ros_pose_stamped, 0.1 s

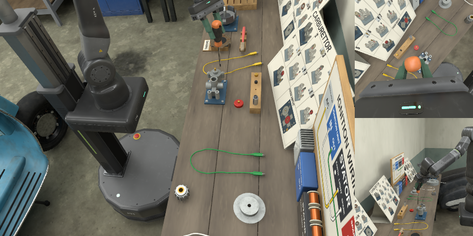R 501 125 1095, 36 -35 -86, -71 -70 -1, 33. Base. Camera 635 -717 1732, -25 57 -78, 97 18 -18
pose: {position: {x: 0.5006, y: 0.1250, z: 1.0954}, orientation: {x: 0.890, y: -0.374, z: 0.242, w: 0.096}}
gripper: {position: 0.0329}
base: {forward: 0.0000, left: 0.0000, turn_left: 0.000}

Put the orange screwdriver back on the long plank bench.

pose: {position: {x: 0.4752, y: 0.1234, z: 1.1039}, orientation: {x: 0.914, y: -0.311, z: 0.248, w: 0.079}}
gripper: {position: 0.0230}
base: {forward: 0.0000, left: 0.0001, turn_left: 0.000}
